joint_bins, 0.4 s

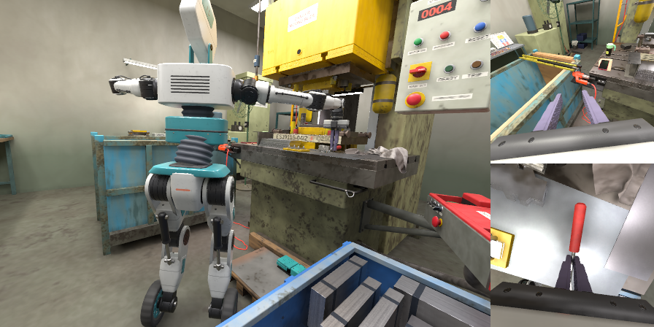R joints 37 82 -25 53 -102 96 1, 332 -729 812, 0 0 -100, -57 -82 0, 8. L joints 103 64 -84 123 57 -64 -123, 579 227 1049, 85 -15 -50, -18 -98 0, 50. Torso joints 373. Base. Camera -927 -327 890, 98 9 -16, 10 -99 4

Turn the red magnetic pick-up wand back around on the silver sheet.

127 126 129 127 127 126 185 0 128 128 128 128 128 128 128 100 128 128 128 128
